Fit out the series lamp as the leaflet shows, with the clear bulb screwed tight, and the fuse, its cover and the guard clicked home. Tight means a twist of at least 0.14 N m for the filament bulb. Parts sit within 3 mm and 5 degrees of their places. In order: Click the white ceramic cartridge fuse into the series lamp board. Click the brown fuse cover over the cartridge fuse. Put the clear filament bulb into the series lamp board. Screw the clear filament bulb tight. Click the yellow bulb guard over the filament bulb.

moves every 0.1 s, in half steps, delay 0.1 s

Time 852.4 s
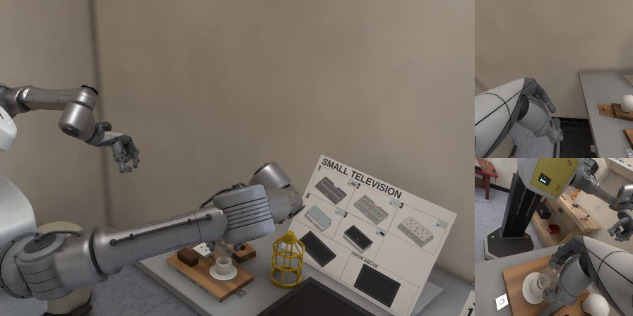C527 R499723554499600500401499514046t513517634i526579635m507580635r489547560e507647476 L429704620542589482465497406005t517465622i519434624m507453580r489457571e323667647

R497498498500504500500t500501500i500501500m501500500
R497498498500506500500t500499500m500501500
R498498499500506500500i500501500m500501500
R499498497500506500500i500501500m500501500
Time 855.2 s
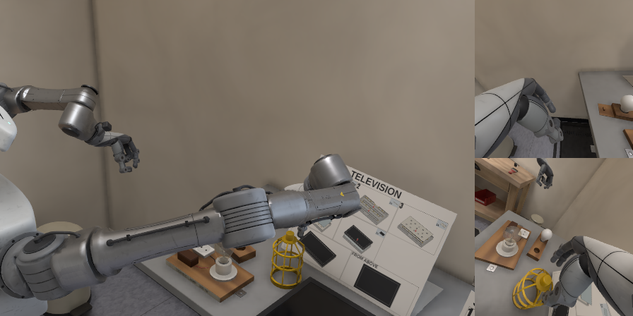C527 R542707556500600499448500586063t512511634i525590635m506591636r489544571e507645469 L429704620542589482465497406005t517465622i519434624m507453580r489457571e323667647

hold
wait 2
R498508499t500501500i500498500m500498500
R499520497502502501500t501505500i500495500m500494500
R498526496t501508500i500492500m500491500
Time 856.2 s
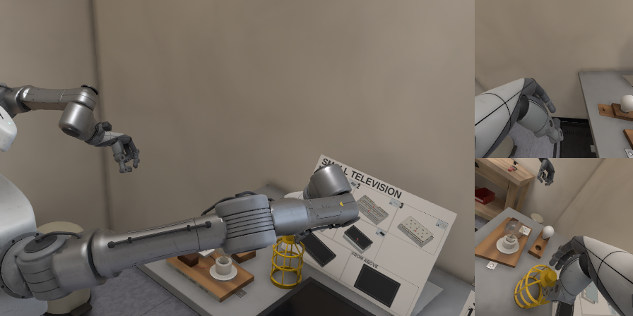C527 R542713556499600500449499586041t514522634i525580635m506579636r489544571e507648468 L429704620542589482465497406005t517465622i519434624m507453580r489457571e323667647

Rt500503499i500497500m500497499r500500499
R498498499t500501500m500498500r500499500
Rt500502500i500496500m500495500r500499500
Rt500503500i500495500
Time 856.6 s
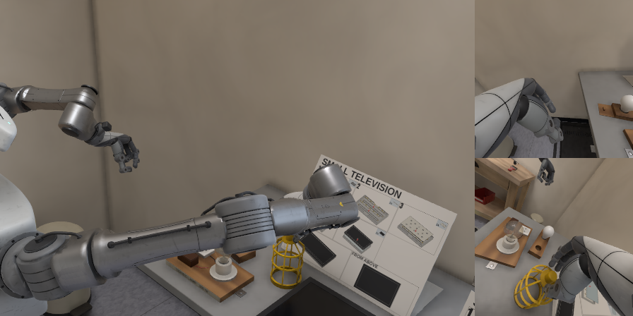C527 R542713556499600500449499586034t514525634i525576635m506576635r489543571e507648468 L429704620542589482465497406005t517465622i519434624m507453580r489457571e323667647

Rt501504500i500495500m500495500r500501500
Rt501504500i500495500m500495500
Rt501503500i500495500m500495500
Rt501503500i500495500m500495500
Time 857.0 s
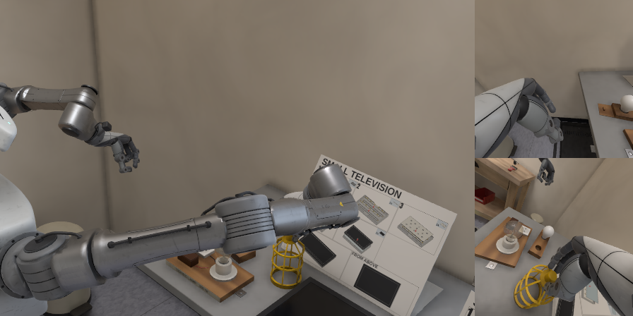C527 R542713556499600500449499586026t515528634i525571635m506570635r489543571e507648469 L429704620542589482465497406005t517465622i519434624m507453580r489457571e323667647

Rt501503500i500495500m500495500
Rt501504500i500495500m500495500
Rt500501500i500495500m500495500
Ri500498500m500499499
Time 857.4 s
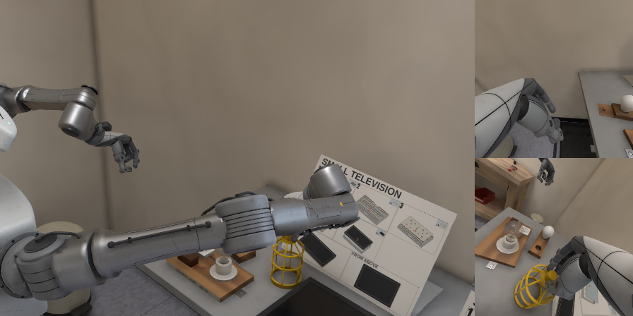C527 R542713556499600500449499586016t515531634i525564636m506564636r489544571e507648469 L429704620542589482465497406005t517465622i519434624m507453580r489457571e323667647

Rt501507499i500498499m500497498r500500499
Rt501513497i499496498m500495497r500500497
Rt502516495i499494497m500494497r500500497
R498494499t501514496m500493497r500500497
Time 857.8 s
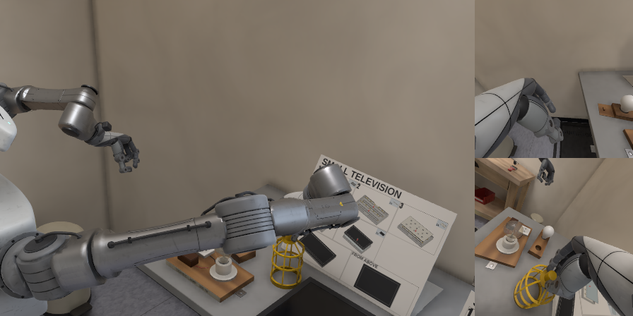C527 R542713556499600500449500586014t516532634i526563636m506562635r489544570e507648469 L429704620542589482465497406005t517465622i519434624m507453580r489457571e323667647

R498476499t501514496i499492498m500492497r500500497
R496456500t501514496r500500497
R492442497t501514496r500500497
R489440498t501514496r500501497
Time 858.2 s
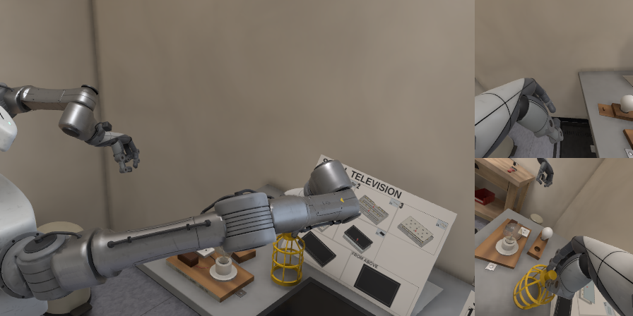C527 R542709556499600500449499586013t516533634i526563636m507562636r489544566e507646468 L429704620542589482465497406005t517465622i519434624m507453580r489457571e323667647

R487438499t501514496r500501497
R482442498t501514496r500501497
R475442498t501514496
R466442497500498500500t501514496r499501498e485466497
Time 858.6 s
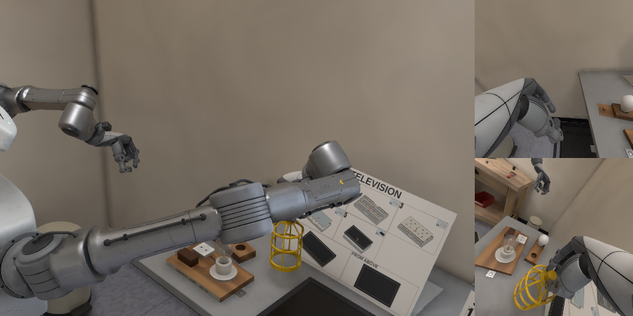C527 R539697556500600500449499586013t516533634i526562636m507562636r489545562e505641467 L429704620542589482465497406005t517465622i519434624m507453580r489457571e323667647

R447434497500496500500
R428428496500494500500
R415430495500494500500
R406438494499494502500
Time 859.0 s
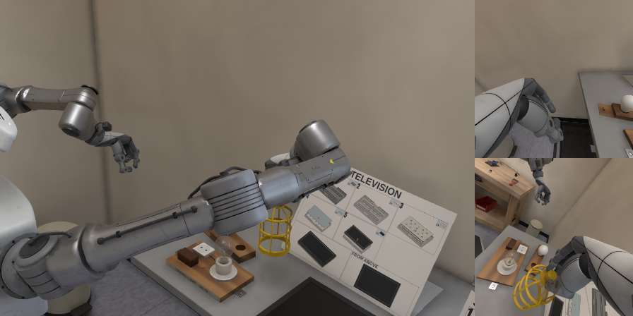C527 R529684556500600501447500585013t516533634i526562636m507562636r489546560e501632463 L429704620542589482465497406005t517465622i519434624m507453580r489457571e323667647

R402442494499494502500
R403448495499494502500
R414464497499494502500
R430486498499494502500
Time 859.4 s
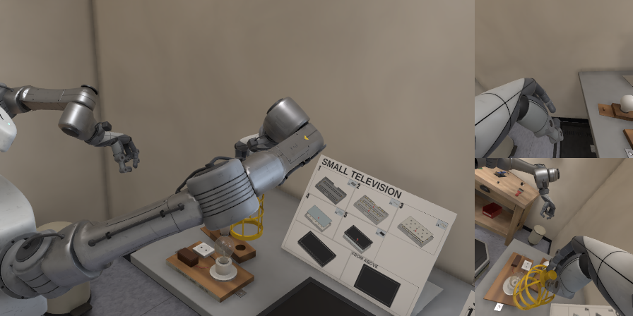C527 R510672555500600500444500583013t516533634i526562636m507562636r488546560e496624456 L429704620542589482465497407005t517465622i519434624m507453580r489457571e323667647

R453510496
R473526497
R488534497
R494532498e505506503
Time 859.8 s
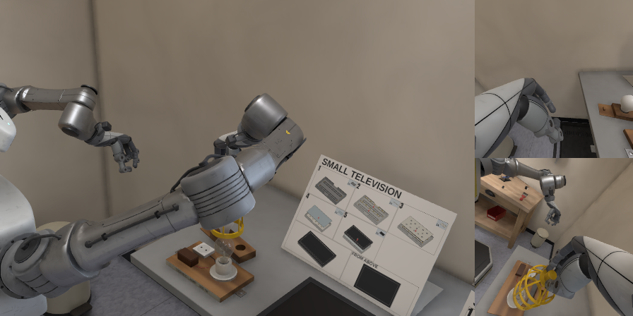C527 R499673555500600499441501581013t516533634i526562636m507562636r488546560e495623454 L429704620542589482465497406005t517465622i519434624m507453580r489457571e323667647

R497520498
hold
hold
hold
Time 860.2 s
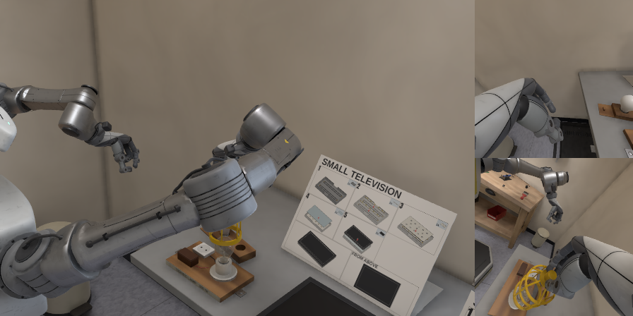C527 R499678555500600500441500581013t516533634i526562636m507562636r488546560e495624454 L429704620542589482465497406005t517465622i519434624m507453580r489457571e323667647

R499516497503502502500
R500536496507506504500
R500562496
R500580496
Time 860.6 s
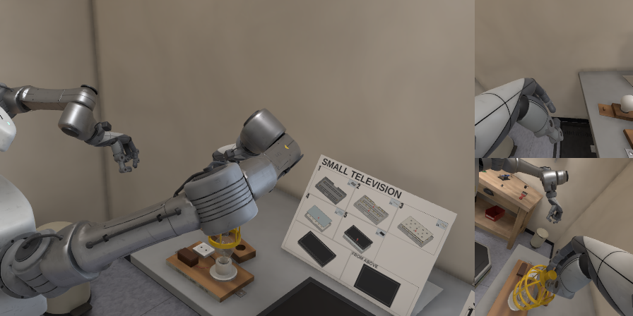C527 R499681555498600501443498582013t516533634i526562636m507562636r488546560e497626452 L429704620542589482465497406005t517465622i519434624m507453580r489457571e323667647

R498590499
R498586499
R498568499
R497550498
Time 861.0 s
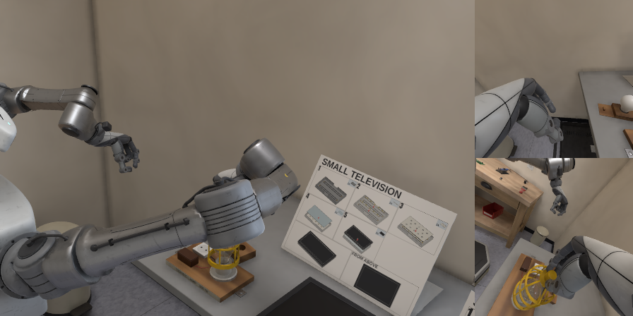C527 R499699555497600502444497583013t516533634i526562636m507562636r488546560e500633452 L429704620542589482465497406005t517465622i519434624m507453580r489457571e323667647

R497536498
R497530498
R498526499
R498524499
